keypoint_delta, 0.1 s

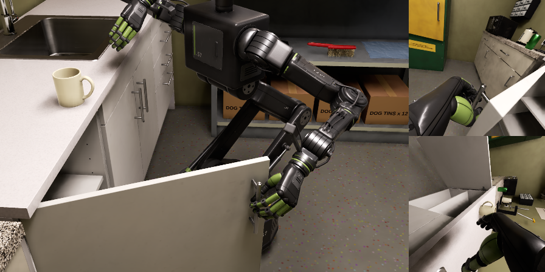R -291 486 1380, -73 69 4, 8 13 -99, 92, tips 15 -7 125, 21 100 125, 4 100 126, -13 101 122, -28 100 105. L 123 724 822, -80 60 1, 1 0 100, 12, tips 13 -34 123, 21 -58 124, 4 -62 126, -14 -66 123, -29 -62 110. Camera 1499, 0 54 84, 100 1 0

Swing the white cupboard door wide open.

R501500501499499504499500495t500500500m499500500r500500500l500500500 L516489502501501518500501485t502508502i500492501m500492499r500497500l501493499
